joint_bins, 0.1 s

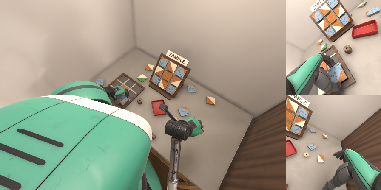R joints 20 0 -45 128 -14 -114 38, 364 9 244, 0 0 -100, 100 0 0, 96, tips 15 -12 123, 21 106 124, 4 106 125, -13 107 122, -28 104 102. L joints -54 15 34 130 34 -45 5, 217 429 45, 3 -1 -100, -95 -32 -2, 55, tips 15 -11 124, 24 -82 125, 6 -81 125, -10 -43 57, -22 -42 51. Torso joints 372. Base. Camera 91 -81 890, 26 47 -85, 87 -50 -1

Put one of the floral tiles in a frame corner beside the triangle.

128 128 128 128 128 128 128 255 128 128 128 128 128 128 128 128 128 128 128 128 128 128 128 128 129 127 127 126 130 126 106 128 128 128 128 128 128 128 128 128 128 128 128 128 128 128 128 128 128 128
